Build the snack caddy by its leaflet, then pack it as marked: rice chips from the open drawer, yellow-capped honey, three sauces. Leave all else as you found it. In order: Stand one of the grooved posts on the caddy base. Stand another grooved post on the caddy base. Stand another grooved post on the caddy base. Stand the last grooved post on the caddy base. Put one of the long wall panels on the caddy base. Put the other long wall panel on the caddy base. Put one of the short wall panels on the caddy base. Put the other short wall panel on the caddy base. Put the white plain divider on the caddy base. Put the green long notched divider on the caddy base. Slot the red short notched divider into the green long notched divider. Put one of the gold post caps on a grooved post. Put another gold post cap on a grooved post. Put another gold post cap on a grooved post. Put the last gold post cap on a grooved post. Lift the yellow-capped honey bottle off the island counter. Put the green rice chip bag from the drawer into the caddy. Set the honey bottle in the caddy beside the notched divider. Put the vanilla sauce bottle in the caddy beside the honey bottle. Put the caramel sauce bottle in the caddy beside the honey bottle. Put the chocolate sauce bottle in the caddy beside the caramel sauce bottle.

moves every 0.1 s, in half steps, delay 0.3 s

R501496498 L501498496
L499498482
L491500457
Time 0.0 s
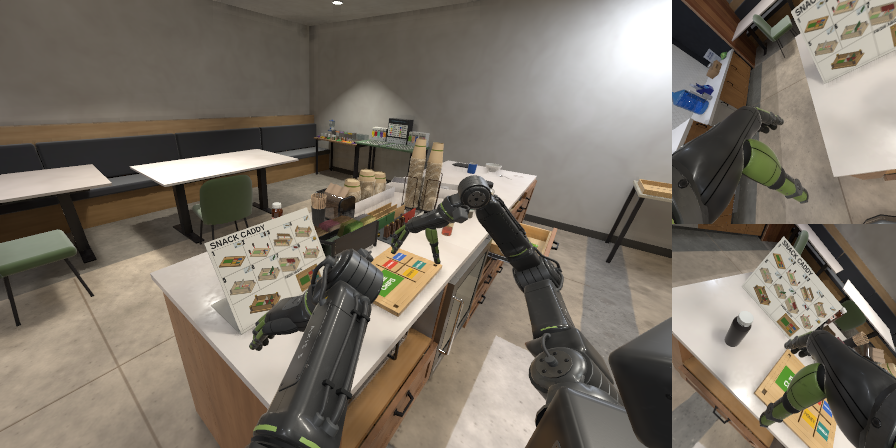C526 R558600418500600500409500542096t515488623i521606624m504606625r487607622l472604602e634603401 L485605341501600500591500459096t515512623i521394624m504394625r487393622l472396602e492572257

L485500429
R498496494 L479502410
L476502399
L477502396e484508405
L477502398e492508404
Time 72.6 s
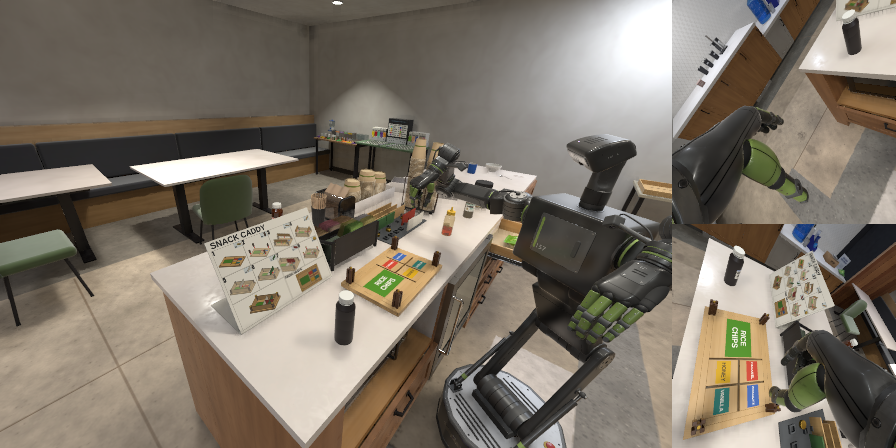C526 R585599510501600501406501467022t515521624i515573626m506544574r490540566l479539560e636597574 L632598355500600501594499533096t515512623i521394624m504394625r487393622l472396602e714581326

hold
hold
hold
hold
Rt500498501i500502501m500500502
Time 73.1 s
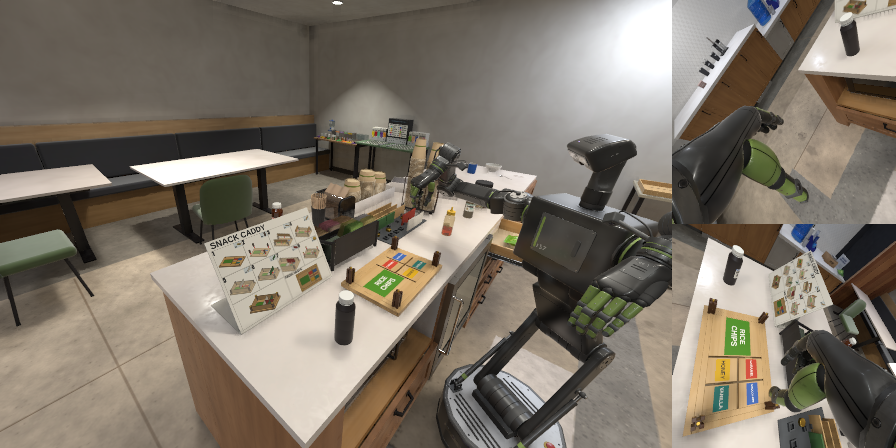C526 R586599513500600500406500467022t515521624i515573626m506544574r490540566l479539560e637596575 L633596357500600500595500533096t515512623i521394624m504394625r487393622l472396602e713581327

Rt499490502i501512502m499502516
Rt500478501i504523501m498519539
Rt500472499i504524499m499542547
Rt500476497i507521497m499553534
Rt500486497m502540515
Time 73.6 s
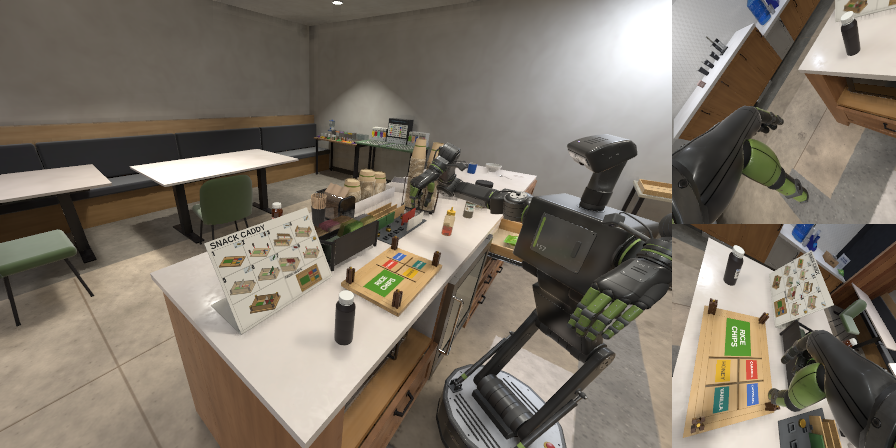C526 R586599513500600500406500467039t515512626i516585628m505545592r490540566l479539560e637596575 L633596357500600500595500533096t515512623i521394624m504394625r487393622l472396602e714581327

Rm502527501
hold
Rt500501501i501498501m500500499
R500504521500504500500t500513501i500488500m500488500
R494510548501512502500t500511501
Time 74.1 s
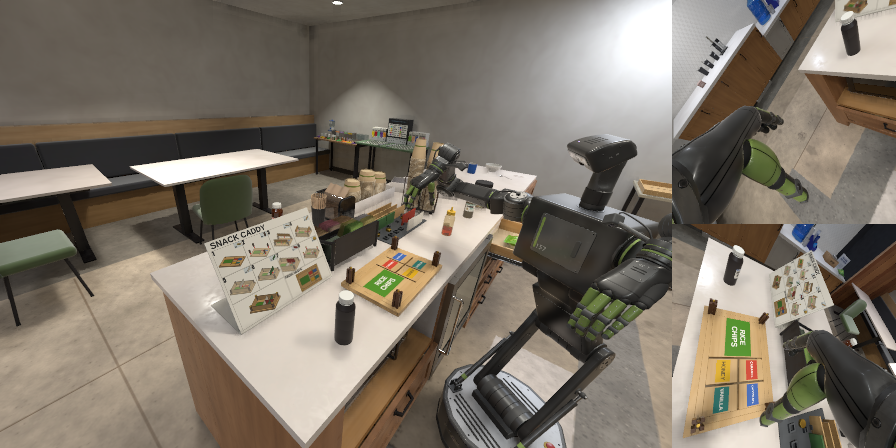C526 R586599513500600500406500467096t515488623i523604625m506605625r490540566l479539560e637596575 L633597357500600500595500533096t515512623i521394624m504394625r487393622l472396602e713581327

R491518574501518502500t500513501i500490499m500488500
R488522591499522502500i500490500m500488500
R485526603499524504500t500505498i500487500m500488500
R484526605501524504500t500509499i500487500m500488500
R483526603501526504500t500511500i500488500m500488500
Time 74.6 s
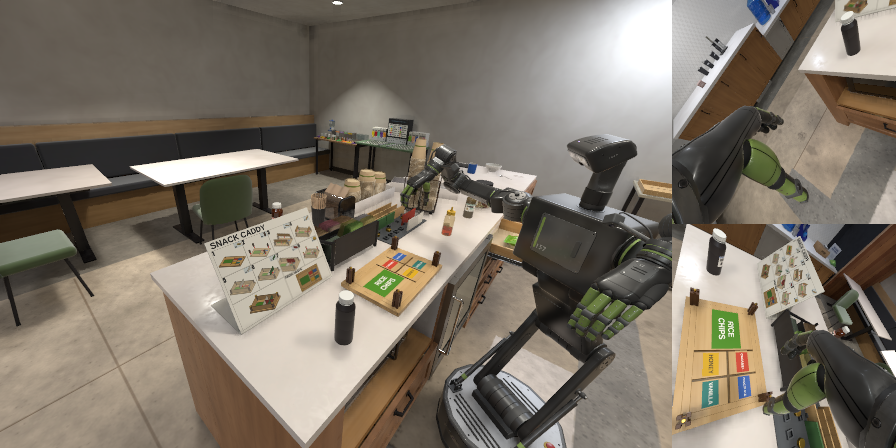C526 R583603530499600500402499481069t515503625i523587625m506586625r490540566l479539560e653590583 L633597357500600500595500533096t515512623i521394624m504394625r487393622l472396602e714581327

R483526603501526504500t500512500i500488500m500488500e559478507
R483526603501526504500t500511500i500488500m500488500
R483526603501524504500t500510500i500493500m500495500
R485528603501524502500t500510500i500495500m500494500
R485528603501526504500t500510500i500497500
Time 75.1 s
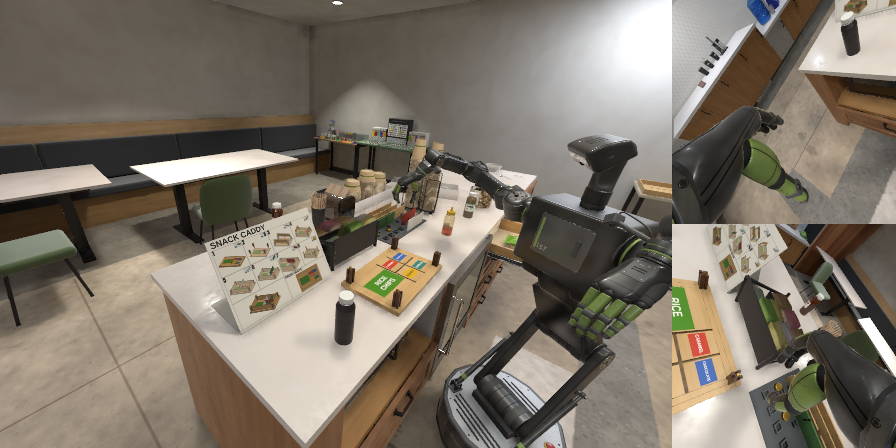C526 R578610556497600501400497503038t515517624i523569625m506569626r490540566l479539560e672581586 L633597357500600500595500533096t515512623i521394624m504394625r487393622l472396602e714581327

R483526603501526504500t500501500
R483526601501526504500t500501500
R485526601501524504500t500501500i500499500m500498500
R485526601501524504500t501507499i500497499m500497499r500501499l500500499
R483526601503526503500t500502500i501500500m500500499r500501500l500499500
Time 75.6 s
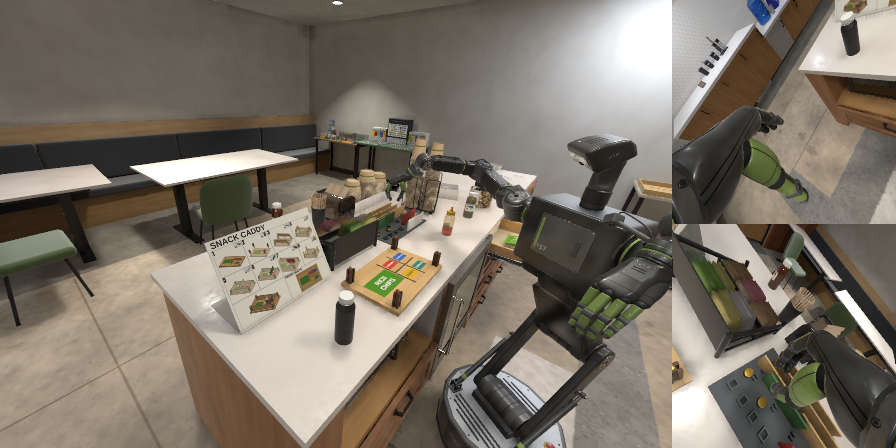C526 R573619588495600502404494528023t515526624i523563625m506563626r490540566l479539560e675579586 L633596357500600500595500533096t515512623i521394624m504394625r487393622l472396602e714581327

R483526601503526503500t500504499i500498499m500499499l500500499
R483526601501526502500t500500501i500501500m500502500l500500501
R483526601501524504500m500501501
R482528599501524504500i500502501
R482528598503524503500
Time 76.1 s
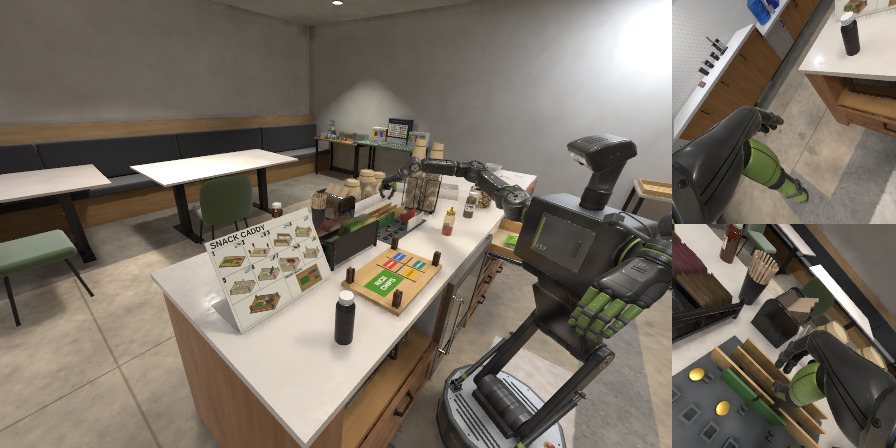C526 R568627617493600504414492550017t515530624i524562625m506562625r490541566l479539559e669583586 L633596357500600500595500533096t515512623i521394624m504394625r487393622l472396602e714581327

R485542576502520501500
R490558551501514502500
R495560526501508502500
R500554506502504501500
R501540498
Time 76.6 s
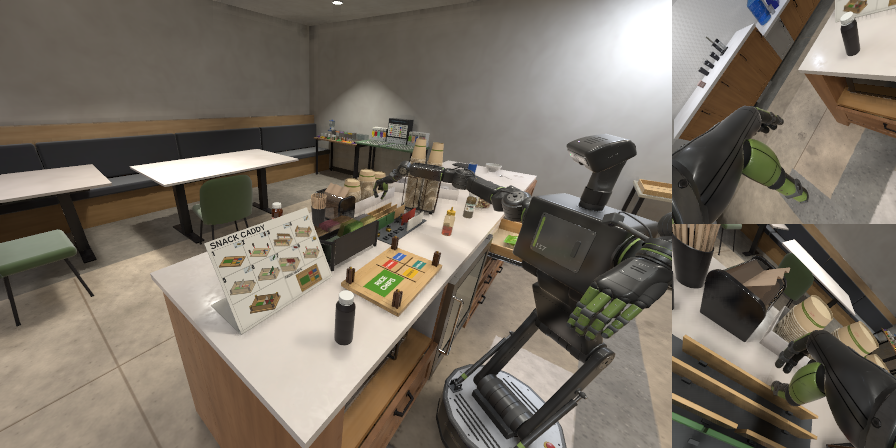C526 R564640638492600506424490564018t515530625i524564626m506563626r490541566l479539560e654591583 L633596357500600500595500533096t515512623i521394624m504394625r487393622l472396602e714581327

R501524498
R501510498
hold
hold
hold
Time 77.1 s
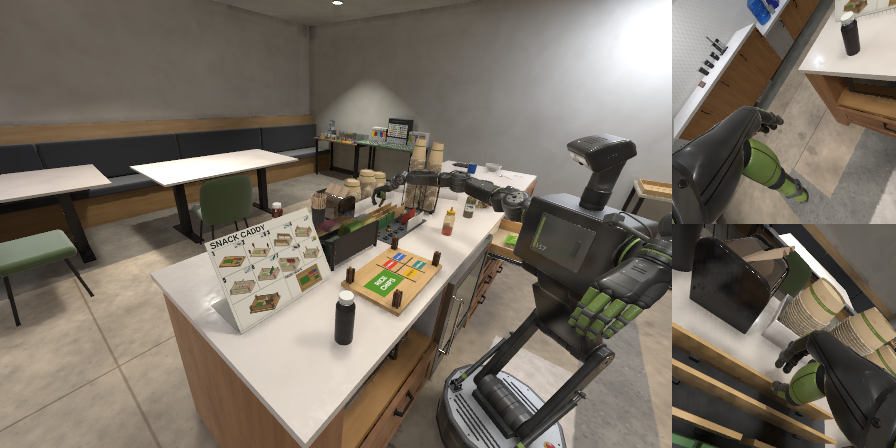C526 R564648638492599507424490565018t515530625i524564626m506563626r490541566l479539560e653593583 L633597357500600500595500533096t515512623i521394624m504394625r487393622l472396602e714581327

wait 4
R503514497
R503534497
R501538496500498500500
R501532498
R503522497
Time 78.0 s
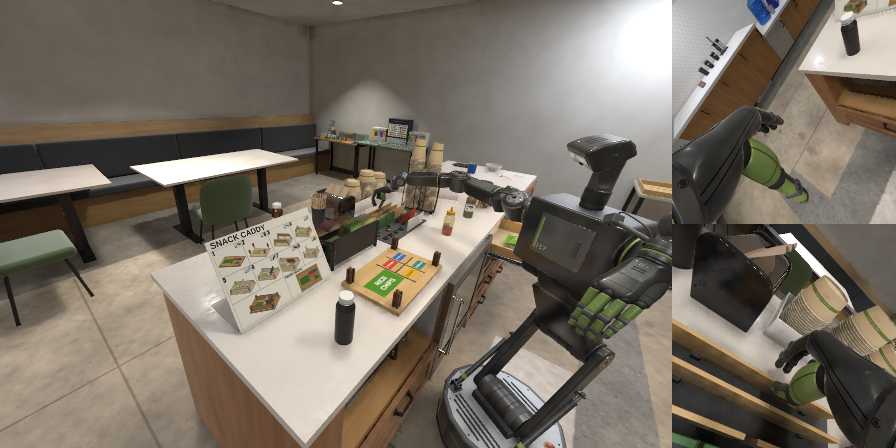C526 R564652638492599507424490565018t515530625i524564626m506563626r490541566l479539560e652594583 L633596357500600500595500533096t515512623i521394624m504394625r487393622l472396602e714581327

R503512497
hold
R501498498
hold
hold
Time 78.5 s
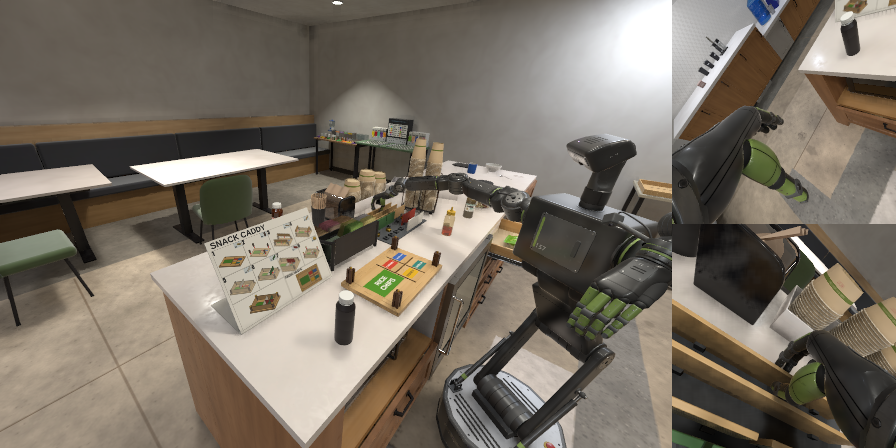C526 R564658638492599507424490564018t515530625i524564626m506563626r490541566l479539560e651595582 L633596357500600500595500533096t515512623i521394624m504394625r487393622l472396602e714581327

Rt500507500i500494500m500495500
hold
Rt500507500i500494500m500494500
Rt500506500i500494500m500494500
Rt500506500i500494500m500494500
Rt500502499i500493499m500497499
Rt500509497i499497498m500497498l500500499
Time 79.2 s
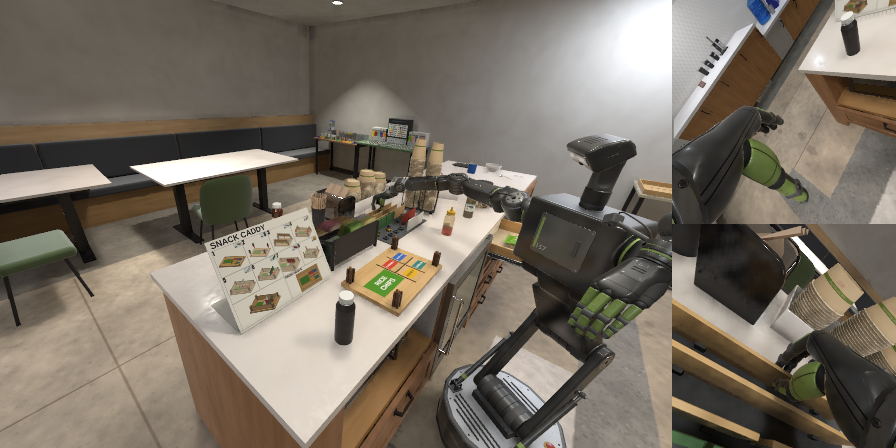C526 R564658638492599507424490564006t515537625i524557626m506558626r490541566l479539560e651595582 L633596357500600500595500533096t515512623i521394624m504394625r487393622l472396602e714581327

Rt501515494i498495497m500495496r500500497l501500497
Rt502521492i498494496m499494496
Rt502519493i498492497
Rt502517494m499492497r499500497l501500497
hold
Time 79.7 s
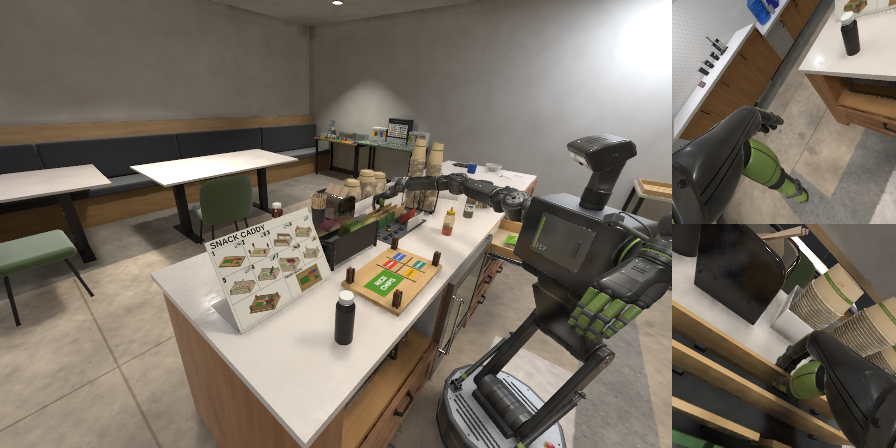C526 R564658638492599506424490564002t515539625i524555625m507555625r491541564l479539558e651595582 L633596357500600500595500533096t515512623i521394624m504394625r487393622l472396602e714581327

Rr500500497
Rr500501497l500500498
hold
R502492499r500501497l500500498
R504484499
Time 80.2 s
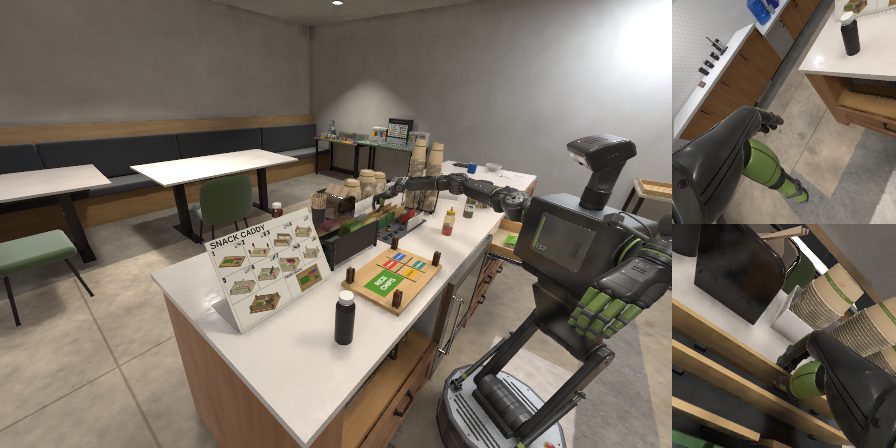C526 R564658638492599507424490564001t515539625i524555626m506555626r490541560l479539554e651595582 L633596357500600500595500533096t515512623i521394624m504394625r487393622l472396602e714581327

R503462497
R503436497r499501498l500501499
R503410497
R504396493500496500500
R506398473500486500500
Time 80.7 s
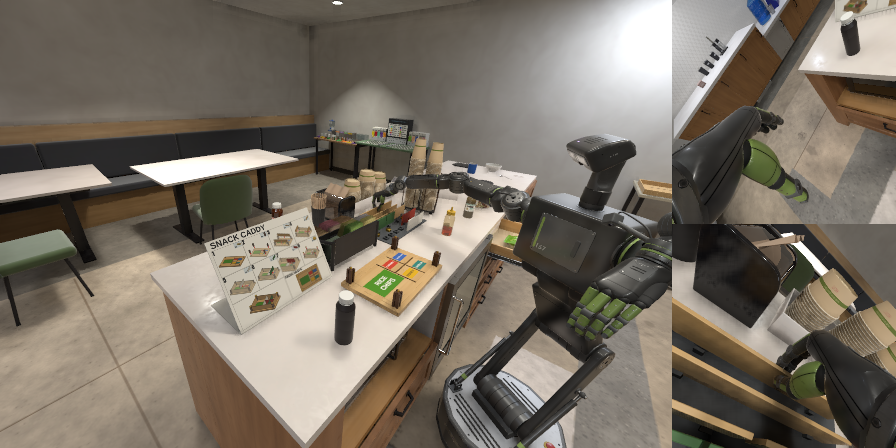C526 R564649638492599507424490564001t515539625i524555626m506555626r490542557l479540552e653593583 L633596357500600500595500533096t515512623i521394624m504394625r487393622l472396602e714581327

R509410453499474498500r500501500l500501499
R511426440499466498500e532486509
R511440434499464498500
R511446432501462498500
R511448432499462498500
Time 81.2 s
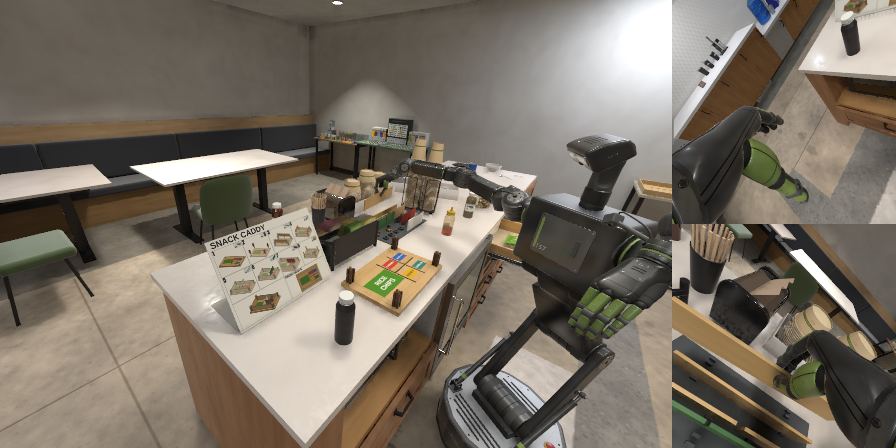C526 R566625628492600505413490548001t515539625i524555626m506555626r490543556l478541551e660588585 L633597357500600500595500533096t515512623i521394624m504394625r487393622l472396602e714581327

R510446430499462496500
R510446430499462496500
R510448430499462498500
R511448432499462498500
R511454432499462496500
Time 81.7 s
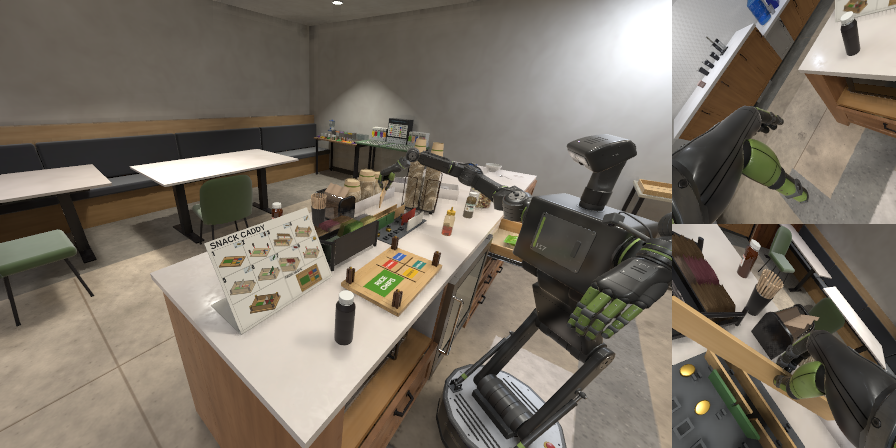C526 R568611609493600503401493514001t515539625i524555626m506555626r490543556l478541551e665586586 L633596357500600500595500533096t515512623i521394624m504394625r487393622l472396602e714581327

R510466430499460498500
R510480430498462499500
R511490432498462499500
R511494432499462498500
R511496432499462498500
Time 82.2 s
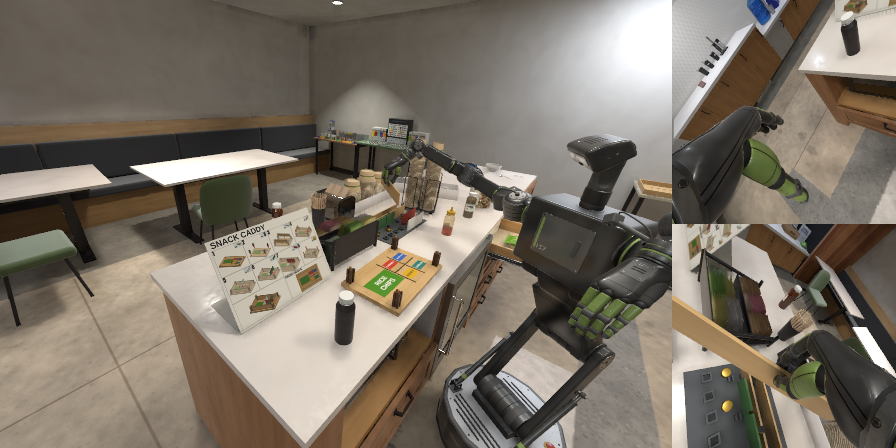C526 R571603593494600501402495482001t515539625i524555626m506555626r490543556l478541551e663587586 L633596357500600500595500533096t515512623i521394624m504394625r487393622l472396602e713581327

R511496432498462499500
R511496432498462499500
R511496432500462500500
R511496432500464500500
R511496432498464499500
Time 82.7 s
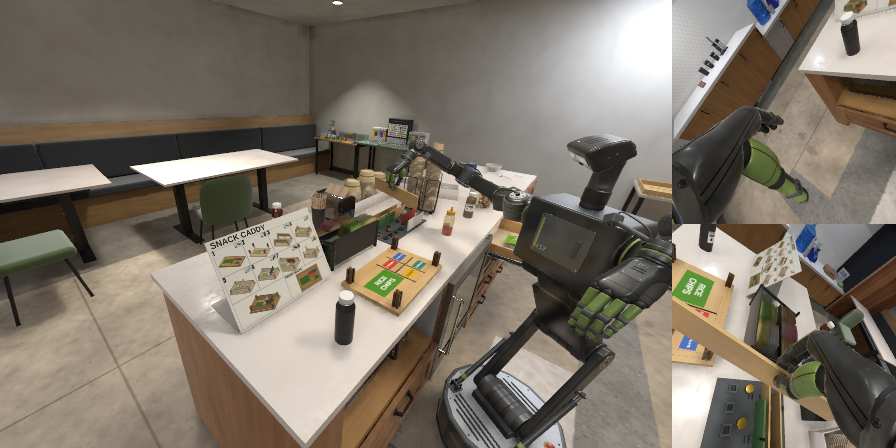C526 R573602572496600498417496445001t515539625i524555626m506555626r490543556l478541551e661588585 L633596357500600500595500533096t515512623i521394624m504394625r487393622l472396602e713581327

R511498432498462499500
R511498432499462498500
R511496432499462498500
R511496432498462501500
R511496432498462501500
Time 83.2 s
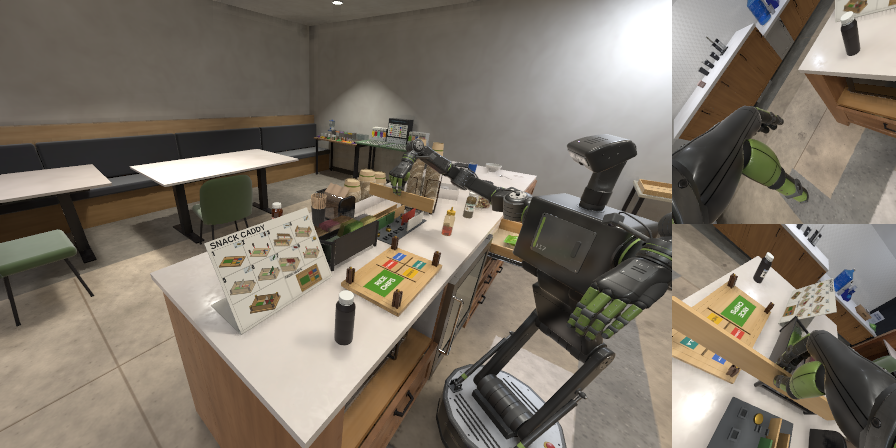C526 R575602556498600497438496421001t515539625i524555626m506555626r490543556l478541551e654590583 L633596357500600500595500533096t515512623i521394624m504394625r487393622l472396602e713581327

R511498434499464498500
R511498432499464498500
R513496431499462498500
R513496431499462498500
R511496434498462501500e456510472
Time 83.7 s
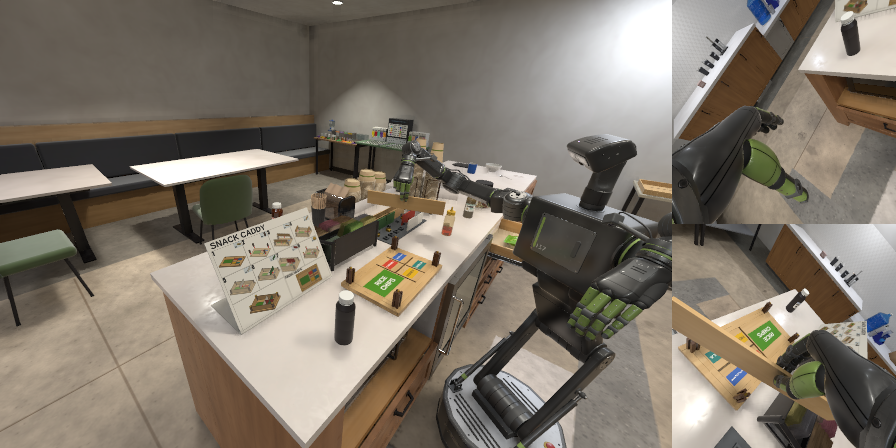C526 R578602537500600495470496405001t515539625i524555626m506555626r490543556l478541551e643595578 L633597357500600500595500533096t515512623i521394624m504394625r487393622l472396602e713581327

R511498434498462501500e457508469
R511504434499464498500e456510465
R511514432499464498500e458510465
R511524432498462499500e462514465
R511532434498462499500e464522463
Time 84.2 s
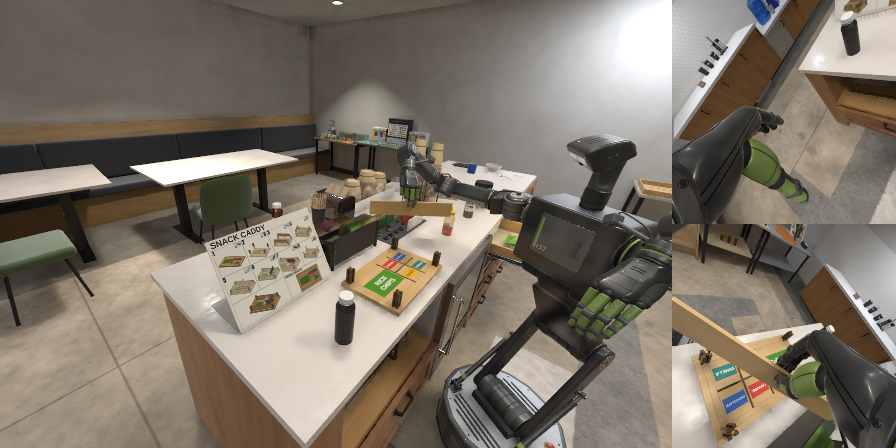C526 R580603517503600495509495400001t515539625i524555626m506555626r490543556l478541551e630598570 L633596357500600500595500533096t515512623i521394624m504394625r487393622l472396602e714581327

R509536434498462501500e465524460
R509538433496464501500
R511540432496464499500
R511540434498462499500
R511538434498462499500e469512453
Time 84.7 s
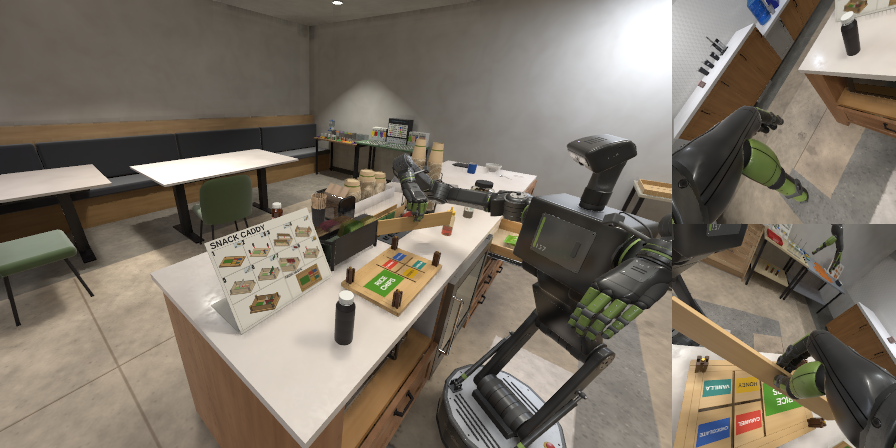C526 R583613499505600494543492410001t515539625i524555626m506555626r490543556l478541551e620603559 L633597357500600500595500533096t515512623i521394624m504394625r487393622l472396602e714581327

R509538434496464501500e472506454
R510540436496464501500e473506452
R511544440498466499500e475502453
R509546460498476501500e484508467
R504546480498488501500e495516485
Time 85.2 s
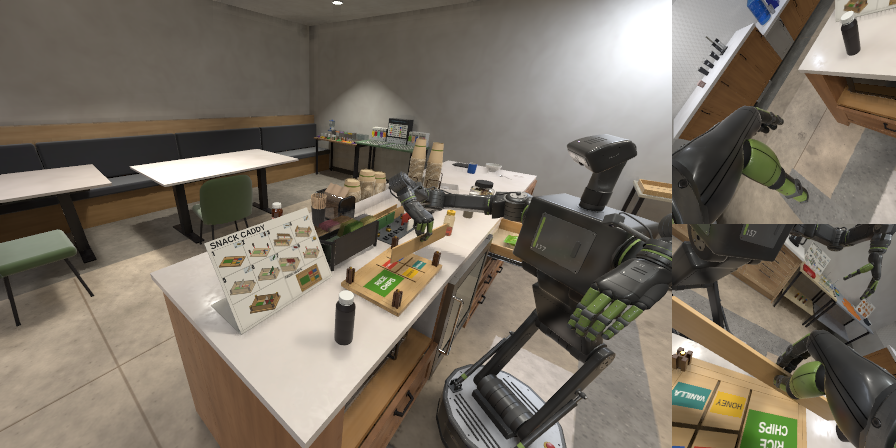C526 R585624482508599493569490429001t515539625i524555626m506555626r490543556l478541551e612606546 L633597357500600500595500533096t515512623i521394624m504394625r487393622l472396602e714581327

R503536495
R502522501
hold
R501500502
hold
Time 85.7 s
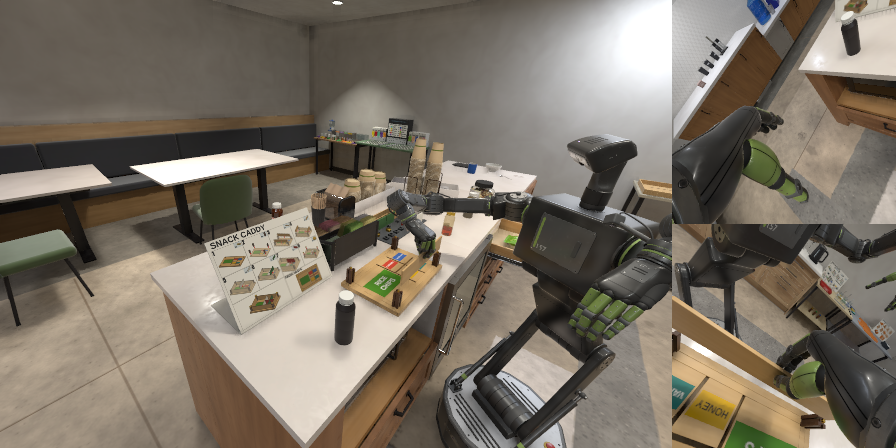C526 R586635476509599494577489437001t515539625i524555626m506555626r490543556l478541551e610609542 L633597357500600500595500533096t515512623i521394624m504394625r487393622l472396602e714581327

R502498499
hold
hold
hold
hold
R503498503
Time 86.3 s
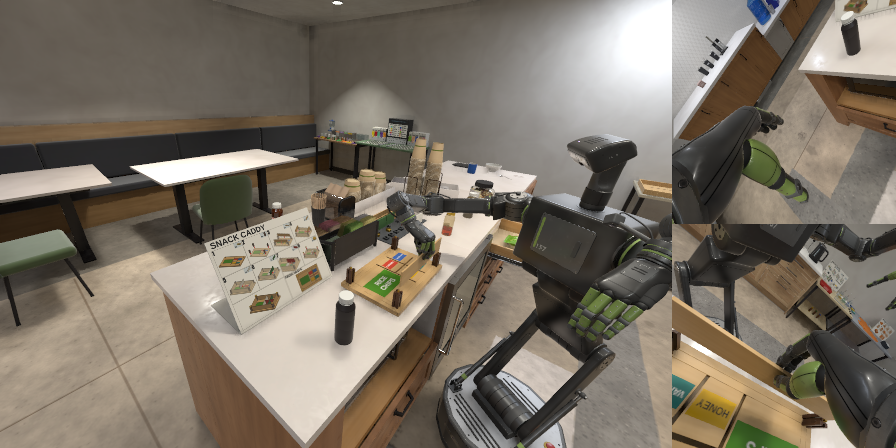C526 R586635476509599493577489437001t515539625i524555626m506555626r490543556l478541551e610609542 L633597357500600500595500533096t515512623i521394624m504394625r487393622l472396602e714581327

R502498506
R501498504
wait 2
R502502499501498502500
R501506498501498504500
R501510498501498504500
R502508499
